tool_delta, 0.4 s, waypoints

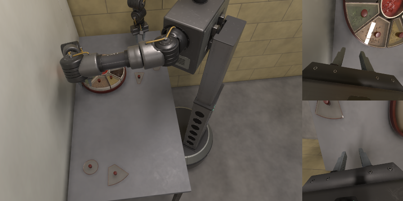R -80 1136 1228, 0 100 1, -92 0 -40, 38. L -392 1131 847, -1 100 0, 99 1 11, 44. Base. Camera 1257, 0 84 54, 100 0 0

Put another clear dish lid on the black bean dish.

R648455519500500440500 L334493500500500487500 B500500500
